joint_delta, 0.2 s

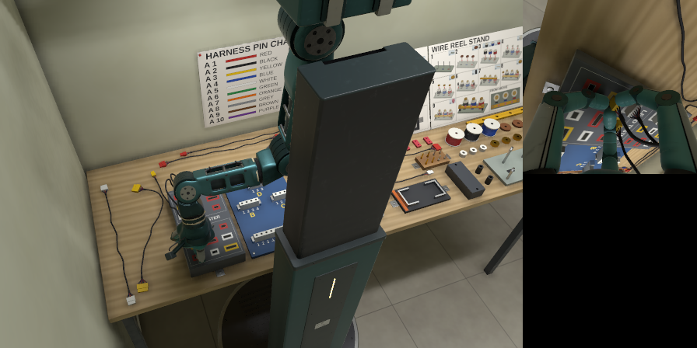R joints -83 -3 90 26 -89 82, 101 277 832, 25 2 -97, 97 0 25, 12, tips 0 -10 137, 15 8 138, -13 8 137. Torso joints 833. Base. Camera -611 385 1924, 61 -26 -75, -37 -93 2

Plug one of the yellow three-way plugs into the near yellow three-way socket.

R501505478502512493497t500500500i473485473m526485473 B500500500
